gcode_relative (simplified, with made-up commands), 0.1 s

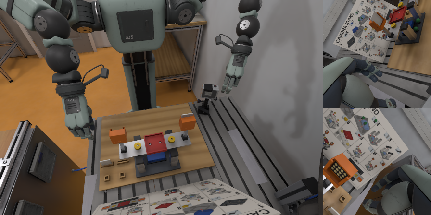R 558 -184 244, 0 2 -100, 100 0 0, 9, tips 13 24 104, 13 55 105, 5 36 62, -8 34 55. L 435 293 225, 0 1 -100, -86 52 0, 44, tips 13 -11 104, 20 -68 105, 5 -68 105, -8 -34 55. Base. Camera 844 -40 635, -65 13 -75, 20 98 0

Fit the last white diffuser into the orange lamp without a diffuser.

T1 G91 G1 X0.0 Y-3.6 Z-26.6 A-0.5 B-0.2 C0.0 S9.2
T2 G91 G1 X0.0 Y0.0 Z0.0 A0.0 B0.0 C0.0 S44.6
